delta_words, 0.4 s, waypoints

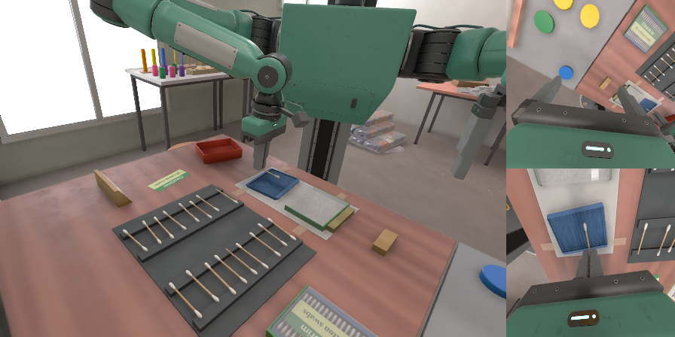R 33 301 564, -5 100 3, -61 -1 -79, 4. L 310 139 257, 0 100 0, -94 0 35, 110. Camera 351, 3 49 87, 100 -6 0

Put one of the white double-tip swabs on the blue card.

R right 48 down 13 away 41 ccw 1 open 2 L right 1 tipaway 0
